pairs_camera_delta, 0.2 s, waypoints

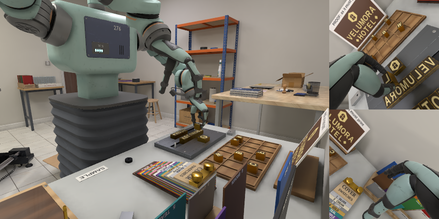R 32 -40 416, 0 98 22, 76 14 -63, 81, tips 13 -10 103, 18 89 104, 3 90 105. L 139 62 770, -6 96 27, -75 -22 62, 11, tips 13 -23 104, 13 -56 105, 6 -37 53. Base. Camera 303, 0 -98 -22

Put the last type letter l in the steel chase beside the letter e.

R: position x=+0 y=+0 z=+0 rotation rx=+0.0 ry=+0.1 rz=+0.0 | L: position x=-36 y=+9 z=+60 rotation rx=+0.5 ry=-0.2 rz=+0.4 grip=-11 thumb thumb_x=+1 thumb_y=-12 thumb_z=-3 index index_x=+1 index_y=+12 index_z=-3 middle middle_x=+0 middle_y=+0 middle_z=+0 | base forward=+1 left=+0 turn_left=+0.0
